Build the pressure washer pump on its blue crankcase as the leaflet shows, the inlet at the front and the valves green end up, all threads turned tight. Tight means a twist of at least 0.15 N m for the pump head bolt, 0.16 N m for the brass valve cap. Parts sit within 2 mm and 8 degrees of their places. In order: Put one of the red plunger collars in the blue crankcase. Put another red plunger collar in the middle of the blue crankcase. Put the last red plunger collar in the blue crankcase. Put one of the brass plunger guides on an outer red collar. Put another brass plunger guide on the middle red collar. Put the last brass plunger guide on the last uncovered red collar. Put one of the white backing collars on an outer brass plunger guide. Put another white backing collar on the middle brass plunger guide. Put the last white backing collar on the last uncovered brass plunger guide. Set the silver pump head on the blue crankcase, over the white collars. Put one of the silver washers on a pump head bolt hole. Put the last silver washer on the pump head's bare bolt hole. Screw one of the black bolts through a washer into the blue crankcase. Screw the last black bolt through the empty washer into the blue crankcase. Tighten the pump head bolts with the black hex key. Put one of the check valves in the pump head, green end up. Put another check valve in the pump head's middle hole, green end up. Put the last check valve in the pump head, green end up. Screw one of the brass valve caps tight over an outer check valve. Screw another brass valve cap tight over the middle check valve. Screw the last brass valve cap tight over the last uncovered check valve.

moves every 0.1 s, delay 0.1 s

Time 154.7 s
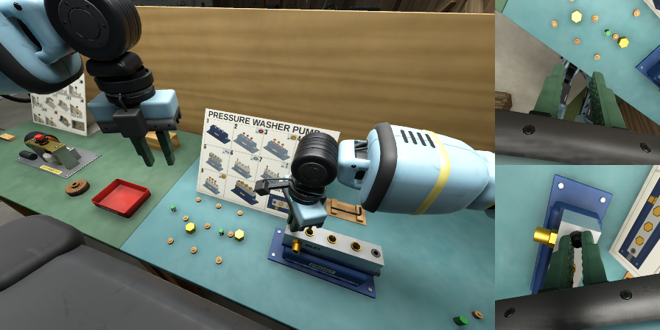C543 R531601307500600500490500600010e599535272 L461555316500600501600500509029e387514299

R501501501500551500500e498497501
R501501501500551500500
R501501501500551500500
R501501501500551500500e499497500
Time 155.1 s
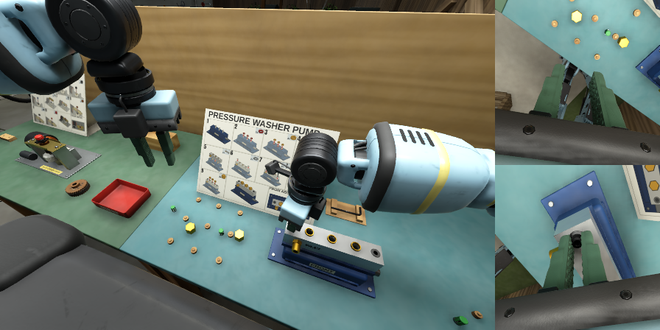C543 R531601307500600500555500583010e599534272 L461555316500600500600500509029e387514299

R501501501500551500500
R501501501500551500500
R501501501500551500500e500497500
R501501501500551500500
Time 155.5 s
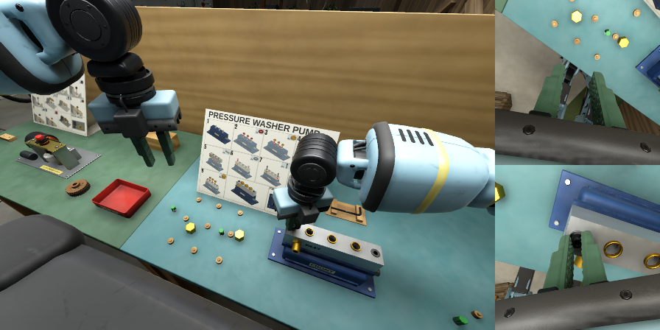C543 R531602307500600500599500510010e599533272 L461555316500600500600500509029e387514299

R501501501500551500500
R501501501500551500500e499496500
R501501501500551500500
R501501501500551500500
